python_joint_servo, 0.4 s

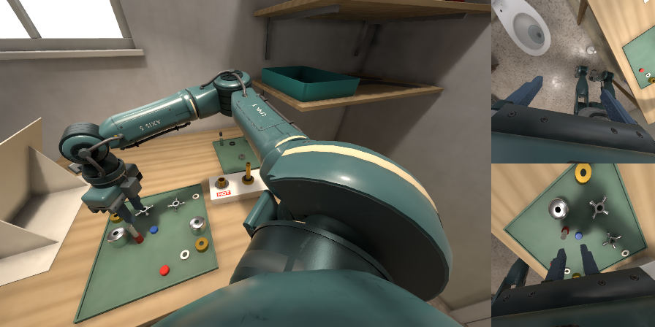R joints 105 40 -106 105 -82 80 36, 452 -157 945, 2 0 -100, 46 -89 1, 28. L joints -5 125 38 118 -45 96 -136, 307 281 1163, 0 0 -100, 0 -100 0, 110. Torso joints 365. Base. Head -61 38. Camera 72 -75 1305, 39 -69 -61, -87 -49 0
right.servo_j([1.830, 0.690, -1.858, 1.827, -1.423, 1.396, 0.624])
right.gripper.move(0.028)
left.servo_j([-0.095, 2.178, 0.656, 2.056, -0.791, 1.681, -2.374])
left.gripper.move(0.110)
torso.move(0.365)
base.move(0.000, 0.000, 0.000)
head.move(-1.056, 0.661)

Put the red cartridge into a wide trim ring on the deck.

right.servo_j([1.789, 0.593, -1.855, 1.740, -1.424, 1.389, 0.590])
left.servo_j([-0.096, 2.176, 0.655, 2.057, -0.792, 1.679, -2.374])
